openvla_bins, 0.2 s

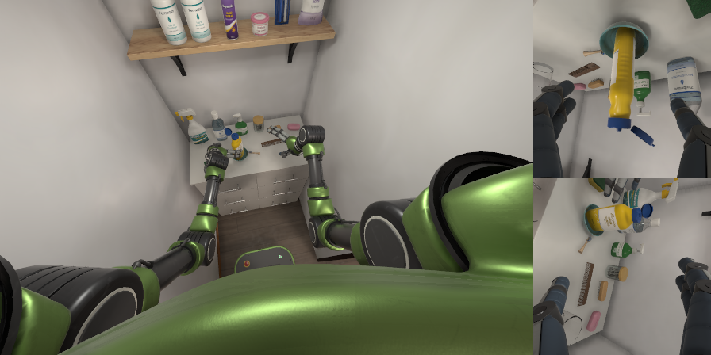R 50 -172 863, -65 -28 71, -38 -69 -62, 126, tips 0 -75 146, 12 74 146, -12 74 147. L -203 -157 964, 31 -30 90, -91 -38 18, 117, tips 0 69 146, 12 -65 147, -12 -65 148. Camera 962, 0 -45 -89

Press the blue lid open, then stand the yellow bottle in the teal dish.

128 128 128 128 128 128 255 128 128 128 128 128 128 128 128 128 121 135 108 128 128 128 255 128 130 127 128 124 127 128 124 127
